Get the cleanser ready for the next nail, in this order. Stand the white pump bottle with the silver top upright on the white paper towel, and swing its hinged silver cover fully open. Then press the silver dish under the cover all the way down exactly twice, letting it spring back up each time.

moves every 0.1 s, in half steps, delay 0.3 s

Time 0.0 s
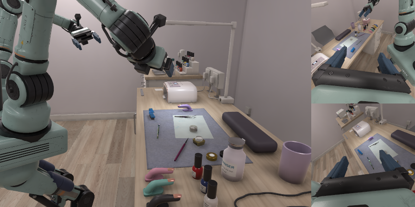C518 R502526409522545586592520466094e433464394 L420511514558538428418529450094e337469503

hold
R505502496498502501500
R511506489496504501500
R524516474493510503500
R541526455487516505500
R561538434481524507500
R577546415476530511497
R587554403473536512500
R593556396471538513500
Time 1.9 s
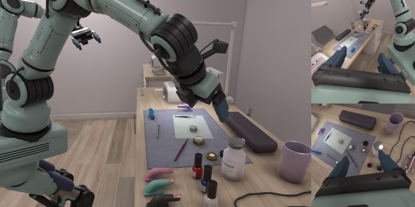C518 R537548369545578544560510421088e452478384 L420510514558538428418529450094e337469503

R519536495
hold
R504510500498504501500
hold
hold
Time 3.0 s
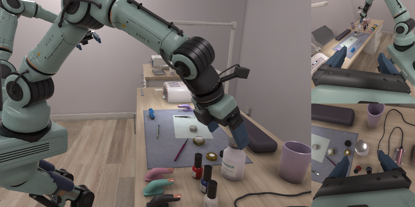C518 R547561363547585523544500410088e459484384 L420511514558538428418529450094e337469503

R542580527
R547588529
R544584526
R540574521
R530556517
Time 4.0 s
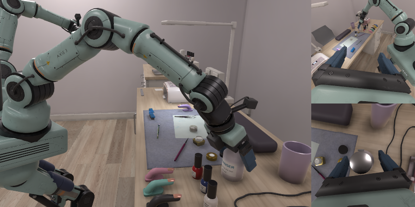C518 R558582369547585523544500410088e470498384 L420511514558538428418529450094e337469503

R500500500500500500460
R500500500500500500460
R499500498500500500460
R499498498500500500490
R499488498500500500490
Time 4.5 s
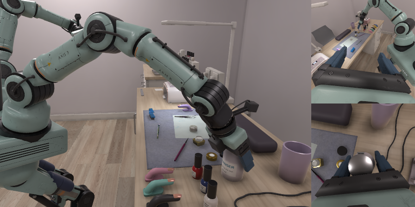C518 R559584370547585523544500410060e471500384 L420511514558538428418529450094e337469503

R500472500500500500490
R500446506
R499426513
R496424517
R496438519
R497460514
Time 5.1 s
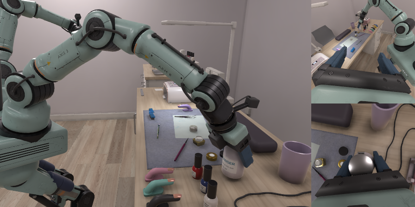C518 R559580370547585523544500410059e470498384 L420511514558538428418529450094e337469503

hold
hold
hold
hold
R497498510500498500500
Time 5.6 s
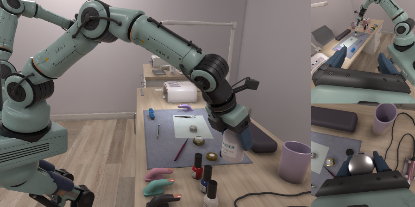C518 R558570372547585523544500410059e467493387 L420511514558538428418529450094e337469503

R495498526500496500500
R490498553500492500500
R485498580500490500500
R480498610498486501500e480466527
R475500631498482501500e478464532
R474498647500480500500
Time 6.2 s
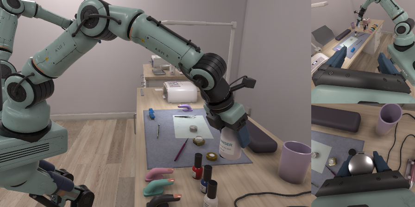C518 R557570377546585524546500411059e467491388 L420510514558538428418529450094e337469503

R472498652500478500500
R471500656500478500500
R471498654500478500500
R471500656500478500500
R471498654500480500500
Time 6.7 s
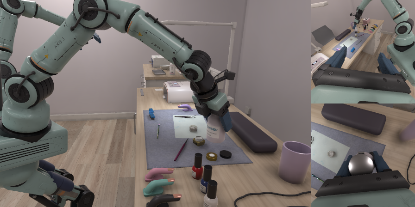C518 R553570401543586529556500417059e463485394 L420511514558538428418529450094e337469503

R471498654500480500500
R471498654500480500500
R471500654502478499500
R470506652503478501500
R474524636502482499500
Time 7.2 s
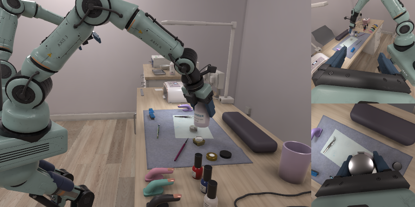C518 R548570430539586534566500425059e461482402 L420511514558538428418529450094e337469503

R479544613500484500500
R486560576
R493564543
R496554519
R498540505
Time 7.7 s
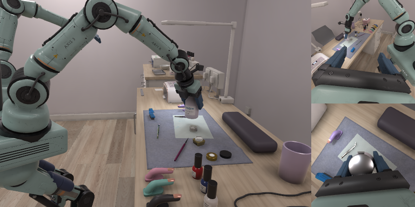C518 R543574456534586539575500434059e462484411 L420511514558538428418529450094e337469503

R498524501
R500512500500500500517
hold
R500502500
hold
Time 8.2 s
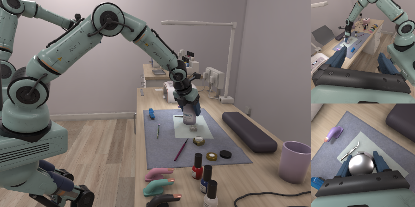C518 R542583460534586539576500435061e466489414 L420511514558538428418529450094e337469503

R499500498
R495494493500502500500
R488486485500506500500
R474470471500512500500
R461454459498518501500
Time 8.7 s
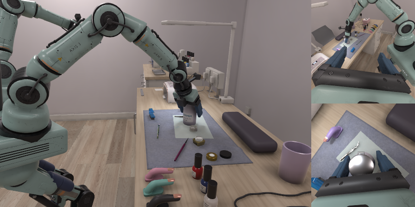C518 R542583460533586539576500435076e466489414 L420511514558538428418529450094e337469503

R449444451498522501500
R443440451499522503486
R450448457499520503500
R460460468499514503460
R476476481499510503460
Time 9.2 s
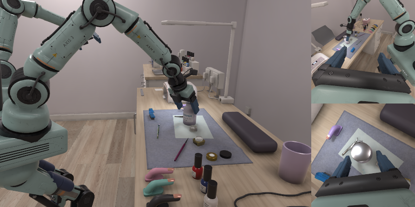C518 R536576454537586536570500429076e460482412 L420511514558538428418529450094e337469503

R488490492500504500467
R497498497500502500500
hold
hold
R512500508
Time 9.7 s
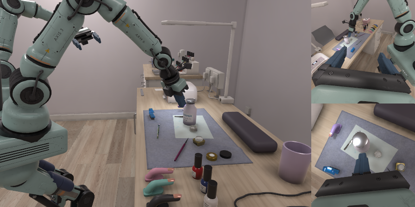C518 R530570449539586533564500423000e452474408 L420511514558538428418529450094e337469503

R522502517
R526498522
R522496519
R514486514
R509480507
R507474506
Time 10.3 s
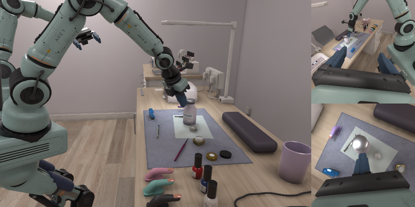C518 R533570450539586532564500423000e453475410 L420511514558538428418529450094e337469503

R509468507
R516464513
R522460519
R530464523
R535468530
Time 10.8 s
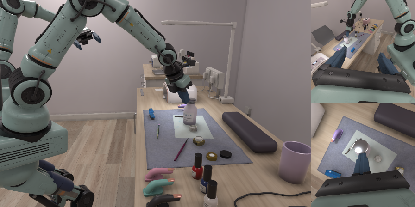C518 R535567452539586532564500423000e453475411 L420510514558538428418529450094e337469503

R540480532
R541490534
R535500531
R529506525
R520506518
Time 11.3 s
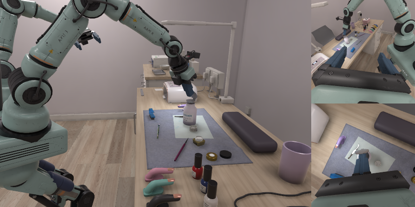C518 R540560457539586532564500423000e454477414 L420511514558538428418529450094e337469503

hold
R506502504
hold
hold
hold
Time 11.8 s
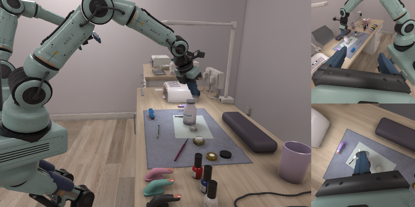C518 R545561461539586532564500423000e458481418 L420511514558538428418529450094e337469503

R491502493
R484506487
R476516481
R475528479
R481536484
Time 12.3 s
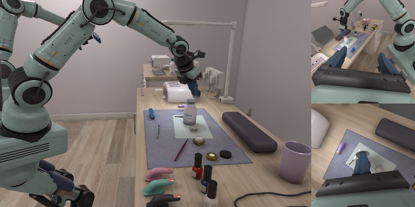C518 R545561461539586532564500423000e458481418 L420511514558538428418529450094e337469503

R489536489
R496532495
R497526499
R498520501
R500512500
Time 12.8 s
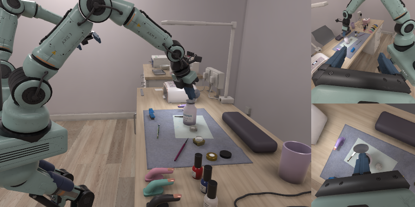C518 R542565458539586532564500423000e457479416 L420511514558538428418529450094e337469503

R500504500
R500494500
R500484500
R500478500
R500480500
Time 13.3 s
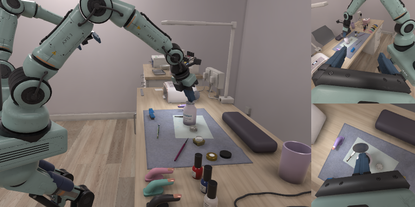C518 R542567458540586533564500423000e457480416 L420510514558538428418529450094e337469503

R500490500
R500504500
R500518500e509506495
R500526500
R500526500
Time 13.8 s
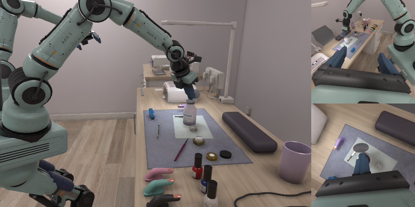C518 R541565458539586532564500423000e456479416 L420511514558538428418529450094e337469503

R500522500
hold
hold
hold
hold
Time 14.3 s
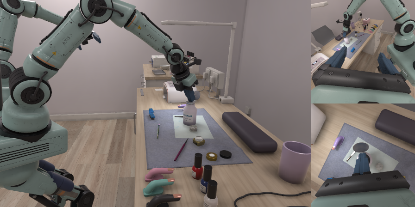C518 R542567458540586533564500423000e458480415 L420510514558538428418529450094e337469503

hold
R500502500
R500492500
R500480500
R499466498500500500530
R490450491
R478438483500500500540
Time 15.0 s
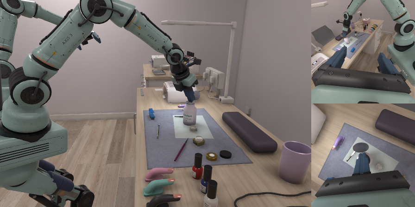C518 R541567458539586533564500423000e457480415 L420511514558538428418529450094e337469503

R456434463500500500533
R435434448500500500540
R425444437500500500523
R425454438500500500512
R440468450
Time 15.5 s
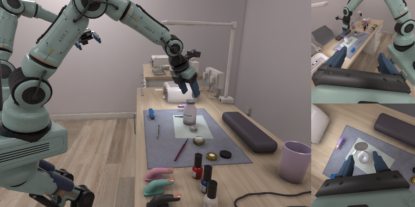C518 R539559456539586533564500423064e453475412 L420510514558538428418529450094e337469503

R457478465
R475488479
hold
R494498496
hold
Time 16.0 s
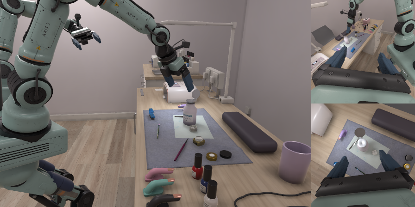C518 R527550446540586533564500423094e441467400 L420510514558538428418529450094e337469503

hold
hold
hold
hold
hold
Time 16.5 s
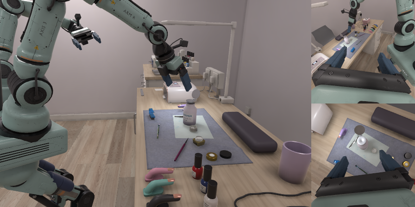C518 R525549444539586532564500423094e440467399 L420511514558538428418529450094e337469503

hold
hold
hold
hold
hold
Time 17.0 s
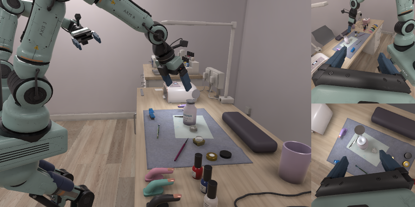C518 R525549444539586533564500423094e440467399 L420510514558538428418529450094e337469503

done
